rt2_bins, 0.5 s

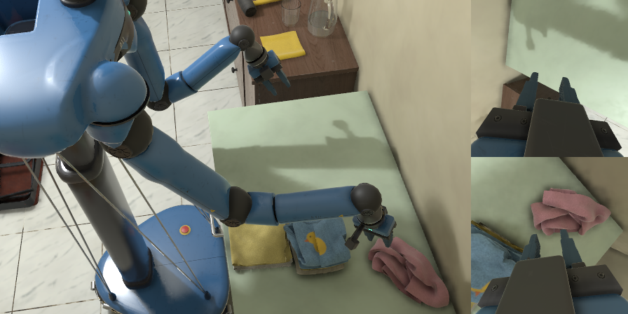R 667 -319 935, 33 -3 -94, 71 -64 27, 39. L 493 223 999, 50 -15 -85, -87 -9 -49, 40. Base. Camera 255 -877 2172, 4 58 -81, 99 -13 -5

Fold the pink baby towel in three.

0 133 138 108 113 143 197 150 128 128 128 128 128 128 147 128 128 128
